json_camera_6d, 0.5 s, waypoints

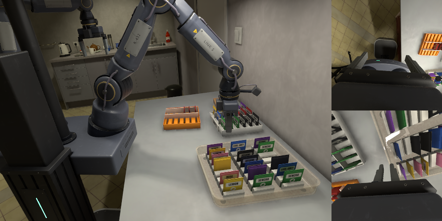R 236 64 755, 10 90 41, -17 43 -89, 18. L -354 -291 1013, 10 91 41, 99 -4 -17, 110. Base. Camera 500, -11 -90 -41
{"right": {"position": [0.236, 0.064, 0.755], "rotation": [0.981, -0.021, -0.192, -0.165, 0.425, -0.890], "gripper": 0.018}, "left": {"position": [-0.354, -0.291, 1.013], "rotation": [0.135, -0.424, 0.896, 0.985, -0.038, -0.166], "gripper": 0.110}, "base": [0.000, 0.000, 0.000]}

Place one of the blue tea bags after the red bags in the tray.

{"right": {"position": [0.260, 0.082, 0.712], "rotation": [0.992, -0.126, 0.025, 0.075, 0.408, -0.910], "gripper": 0.018}, "left": {"position": [-0.354, -0.291, 1.013], "rotation": [0.135, -0.425, 0.895, 0.985, -0.038, -0.167], "gripper": 0.110}, "base": [0.000, 0.000, 0.000]}
